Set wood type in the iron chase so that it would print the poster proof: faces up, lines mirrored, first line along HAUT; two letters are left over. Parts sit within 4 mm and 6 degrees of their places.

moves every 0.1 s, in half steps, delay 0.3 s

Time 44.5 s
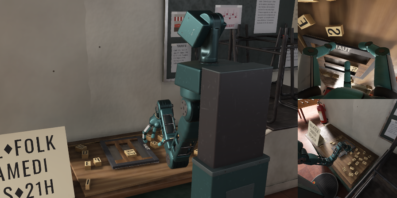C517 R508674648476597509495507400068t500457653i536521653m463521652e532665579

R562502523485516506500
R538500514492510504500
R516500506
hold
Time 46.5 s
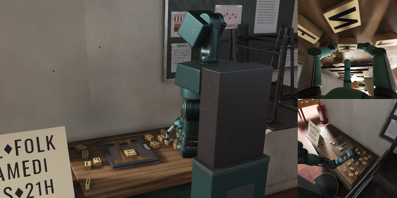C517 R535684659465593493471483406054t500464653i531518653m470517652e546659588

Ri494497499
hold
R500498500
R500484500
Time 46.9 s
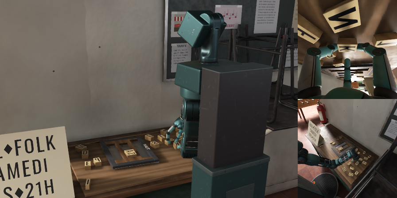C517 R535684658465593493471483406050t500465653i530517653m474515651e546659588

R500466500
R493452502498504499500
R483450504497512497500
R459462512499528494500
R432482519499546492500
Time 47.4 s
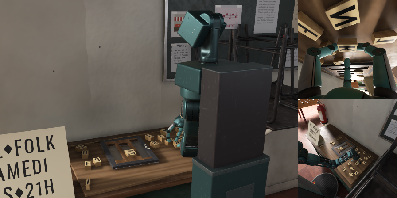C517 R535681659465593494471483406049t500465653i530517653m475514651e546658590

R406494526499566489500
R385498532500582487500
R377498533505588488500
R377500533508588491500
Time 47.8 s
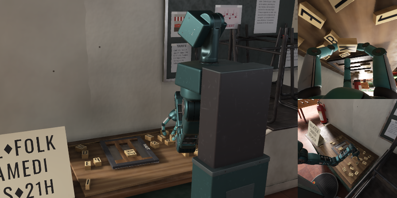C517 R526672661468595500451483414049t500465653i530517653m475514651e539654593

R386500530511580493500
R399498528512572495500
R414498522513560497500
R428498518513548500500
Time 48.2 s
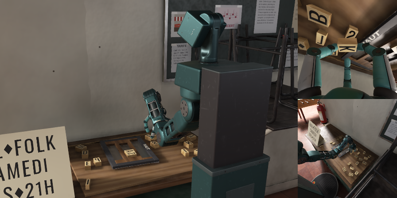C517 R501672668481596518409490460049t500465653i530517653m475514651e518646596

R450502510512534502500
R468504504510522501500
R483508502504512501500
R493510502502504501500
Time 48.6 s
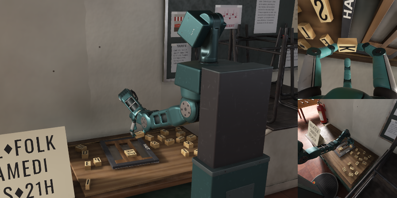C517 R482672673496594533400494504049t500465653i530517653m475514651e501628600

hold
hold
hold
hold
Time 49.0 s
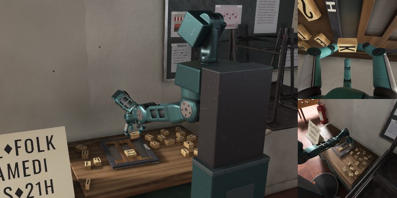C517 R477673674499593537401493515049t500465653i530517653m475514651e497621601

hold
R500510497
R501520496500502500500
R500524497
R498520499
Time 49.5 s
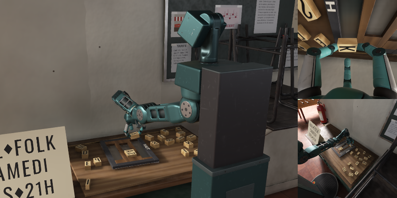C517 R477674674499593537401493514049t500465653i530517653m475514651e498621601

R498512499
R497504500
R499502502498500506500
R502502501497500513500
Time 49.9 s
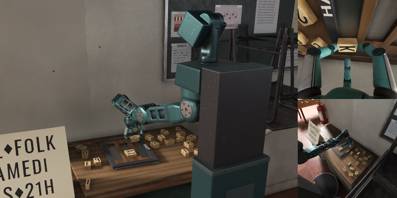C517 R477679674499593537401493515049t500465653i530517653m475514651e498622600

R503506503496500515500
R503508503496500515500
R502506504497500510500
R502508504
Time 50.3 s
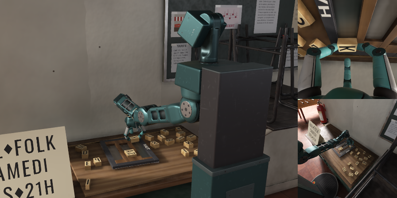C517 R477679674494593536402488516049t500465653i530517653m475514651e499623601

hold
R500502503t500504499i496497499
Rt500501500i499499500
Rt500499500i501500500
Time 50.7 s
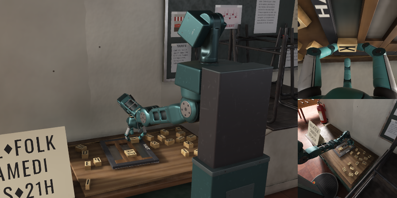C517 R477681675488593534403482516049t500465653i530517653m475514651e502625602

R500502500t500498500i501501500m499501500
Rt500498500i502501500m498501500
Rt500497500i502501500m497502500
Rt500496500i503502500m497502500
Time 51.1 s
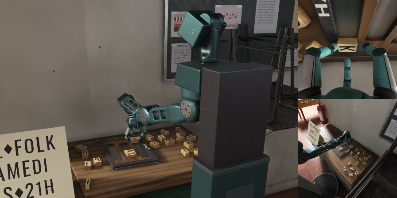C517 R477681675489593534403482516051t500464653i531518653m475514651e501624602

Ri504502500
Rt500497500
Rt500497500
Ri503502500
